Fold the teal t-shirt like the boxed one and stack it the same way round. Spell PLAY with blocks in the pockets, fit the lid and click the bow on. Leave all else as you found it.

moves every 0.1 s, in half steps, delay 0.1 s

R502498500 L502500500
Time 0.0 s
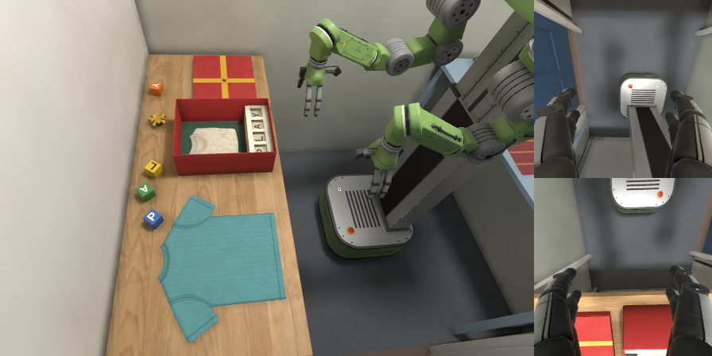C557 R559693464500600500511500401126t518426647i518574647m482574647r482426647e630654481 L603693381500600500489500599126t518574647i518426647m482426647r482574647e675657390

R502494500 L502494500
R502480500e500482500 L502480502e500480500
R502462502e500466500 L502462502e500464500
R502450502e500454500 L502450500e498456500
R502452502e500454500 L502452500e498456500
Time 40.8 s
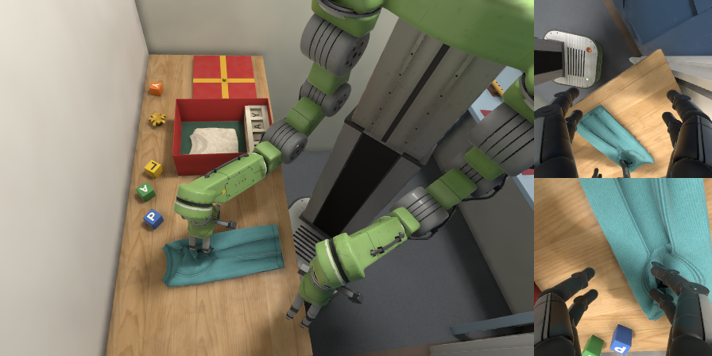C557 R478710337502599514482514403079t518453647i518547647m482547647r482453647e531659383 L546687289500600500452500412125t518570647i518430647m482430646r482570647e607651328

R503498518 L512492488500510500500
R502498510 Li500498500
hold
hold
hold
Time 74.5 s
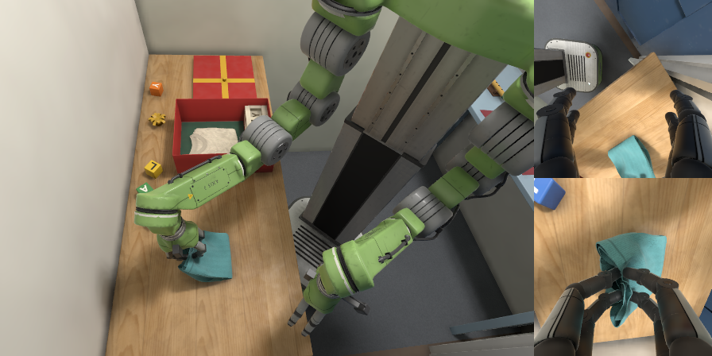C557 R470699318513599502597486518000t518492644i518507644m482510644r482492644e517644370 L548686286500600500445500416126t518574647i518426647m482426646r482574647e608649327

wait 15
R509490503498500502500
R515480503499500504500
R523470504499500506500
R530464507499500506500
R536456508497500509500
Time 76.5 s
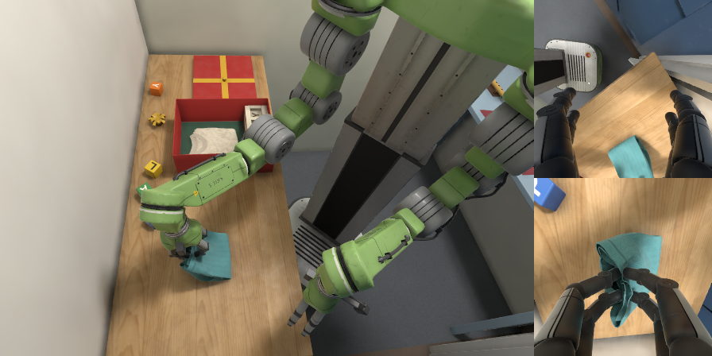C557 R472696318511599502598489518000t518492644i518507644m482510644r482492644e520644372 L548686286500600500445500416126t518574647i518426647m482426646r482574647e608649327

R538454507497500509500
R538456507500500510500m500459470
R534462508499500508500
R528470507499500506500r500540470
R519480505499500504500
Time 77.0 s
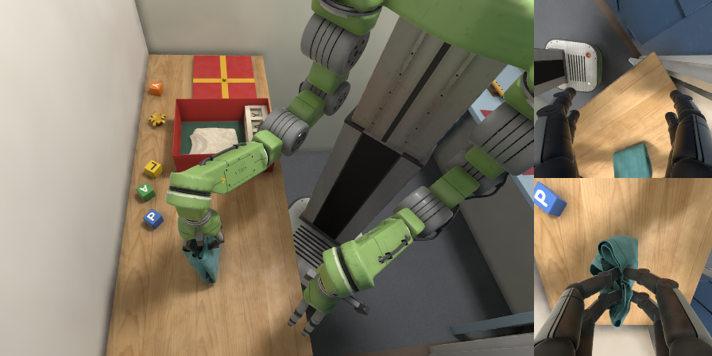C557 R481685320502600500598498518000t518492644i518507644m482509644r482492644e528642377 L548686286500600500445500416126t518574647i518426647m482426646r482574647e608649327

R513488502
hold
hold
R500500502
hold
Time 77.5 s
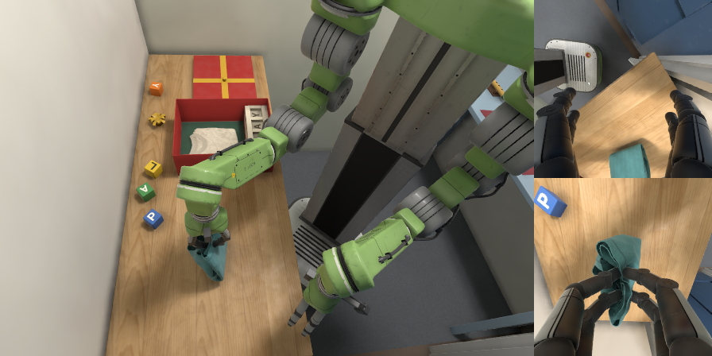C557 R484683320500600499598500518000t518492644i518507644m482509644r482492644e530641378 L548686286500600500445500416126t518574647i518426647m482426646r482574647e608649327

R502500502500500502500
R502498502
R502490502e500484500 L502490502
R500476502e500470500 L502476502
R502462502e498460498 L500462502e498468498
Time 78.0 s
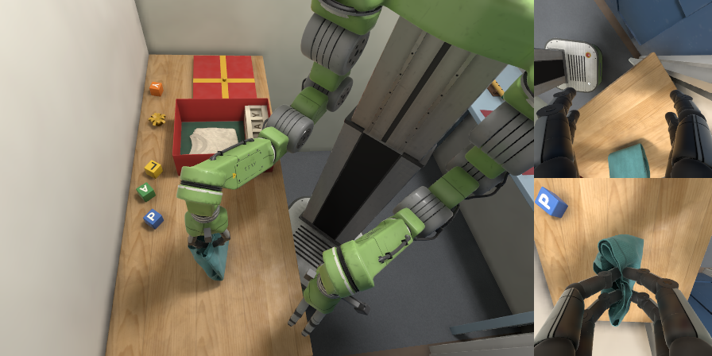C557 R484682320499600500598501518000t518492644i518507644m482509644r482492644e531640378 L548685286500600500445500416126t518574647i518426647m482426646r482574647e608649327

R502450502e498452498 L502452502e498456498
R502440502e498444498 L502442502e500444500
R502438502e498442498 L502438502e500440500
R502444502e498448498 L502444502e498448498
R502452502e498454498 L502452502e498454498
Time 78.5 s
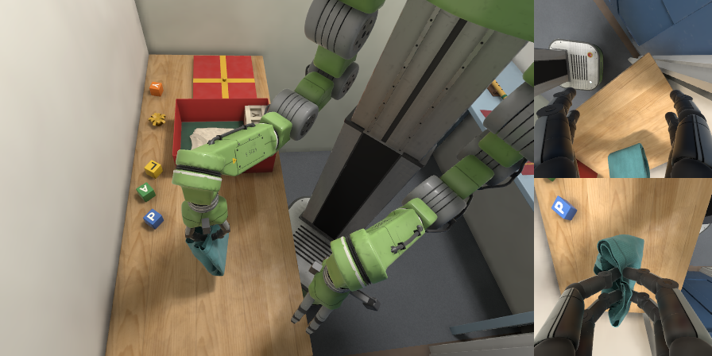C557 R484669320499600499598501518000t518492644i518507644m482509644r482492644e531627378 L548672286500600500446500416126t518574647i518426647m482426646r482574647e608636327

R500454502e498456498 L500456502e500456500
R500454502e498456498 L500456502e500456500
R502458502e498458498 L502458502e500460500
R502470502e500466500 L502468502e502468500
R502484502e500478500 L502484502e500482500
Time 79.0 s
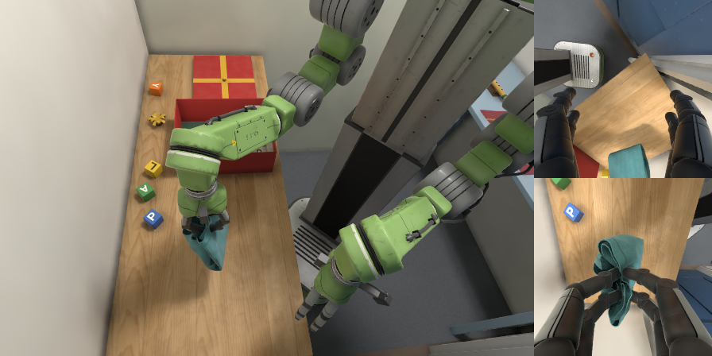C557 R483657320499600499598501518000t518492644i518507644m482509644r482492644e530616378 L548660286500600500445500416126t518574647i518426647m482426646r482574647e608624327

Re498492498
hold
hold
hold
hold
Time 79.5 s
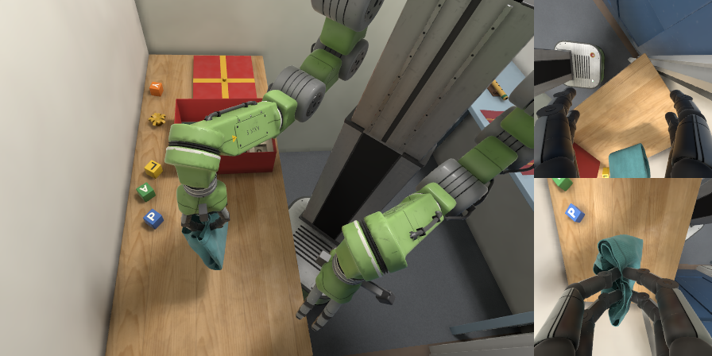C557 R483655320500600499598501518000t518492644i518507644m482509644r482492644e531613379 L548658286500600500445500416126t518574647i518426647m482426646r482574647e608622327

hold
hold
R501496506500504500500
R500494512500510500500
R497494519500518500500
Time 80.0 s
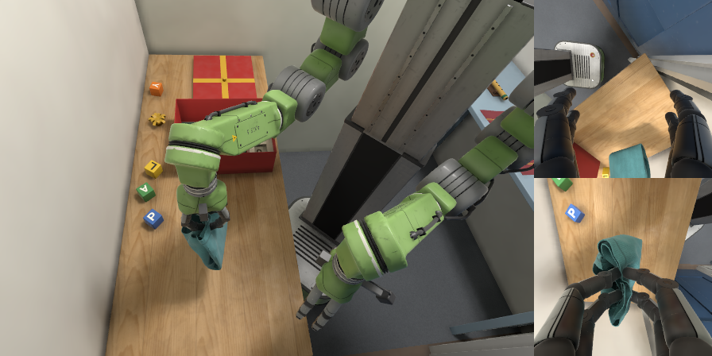C557 R483655320500600500599501517000t518492644i518507644m482509644r482492644e531613379 L548658286500600500445500416126t518574647i518426647m482426646r482574647e608622327

R496492525500522500500
R495492529500526500500
R496490533500530500500
R496492533500530500500
R496492533500530500500
